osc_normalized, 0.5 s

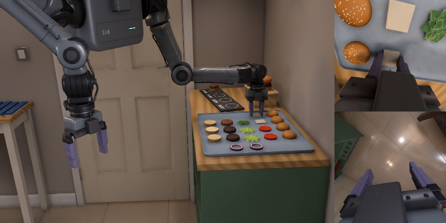R 353 -402 1045, 0 0 -100, 0 -100 0, 94. L 384 566 880, 1 0 -100, -78 -63 0, 38. Base. Camera 1095 -907 1460, -62 71 -33, 76 64 -6

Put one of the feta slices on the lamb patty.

[0.000, 0.000, 0.000, 0.000, 0.000, 0.000, -1.00, 0.000, -0.003, 0.185, 0.000, 0.000, 0.000, 0.23, 0.000, 0.000, 0.000]
